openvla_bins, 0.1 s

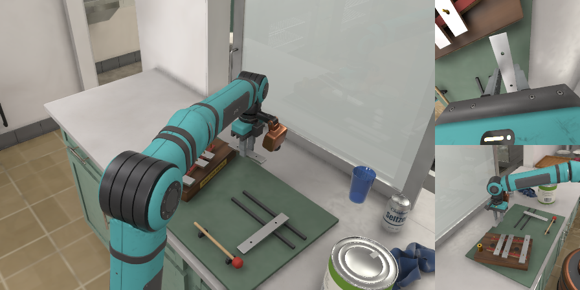R 93 16 1258, -1 80 60, 67 -44 60, 28. Camera 865, 1 -81 -59

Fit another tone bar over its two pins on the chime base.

112 121 135 128 123 125 0
